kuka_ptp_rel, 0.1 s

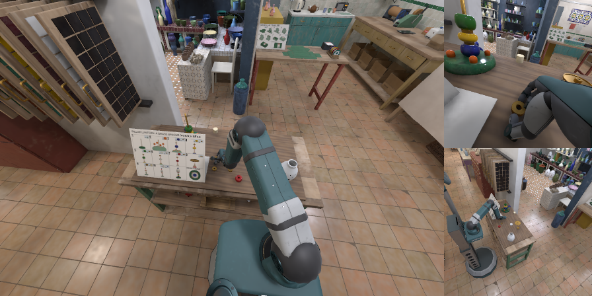R joints -26 60 107 -33 44, 572 288 13, 6 50 -87, 99 -13 0, 19, tips 17 23 106, 17 69 108, 6 44 74. Torso joints 681. Base. Head 7 52. Camera 15 182 847, 61 7 -79, 12 -99 0

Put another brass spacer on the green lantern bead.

PTP_REL {A1 0.08, A2 -0.01, A3 0.02, A4 0.02, A5 -0.07}
GRIP(15.2)
SET_thumb({thumb_x -0.2, thumb_y 1.9, thumb_z 0.0})
SET_index({index_x 0.1, index_y -1.3, index_z 0.0})
